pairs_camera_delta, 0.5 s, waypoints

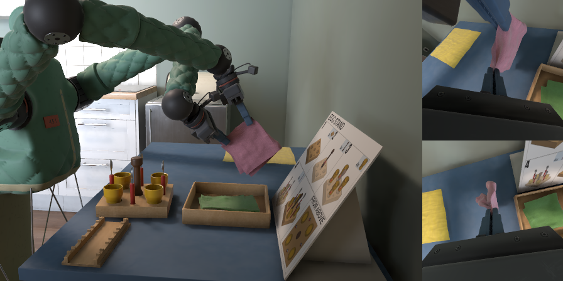R 115 -60 1231, 47 87 15, -9 22 -97, 3. L 43 -2 1245, 66 47 59, 24 61 -75, 3. Base. Camera 419, 2 -98 -22

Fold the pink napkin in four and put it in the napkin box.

R: position x=+2 y=+6 z=-1 rotation rx=+0.8 ry=-3.0 rz=+9.0 grip=-2 | L: position x=-8 y=-8 z=-2 rotation rx=-7.9 ry=+1.9 rz=+11.0 grip=+2 | base forward=+0 left=+0 turn_left=+0.0
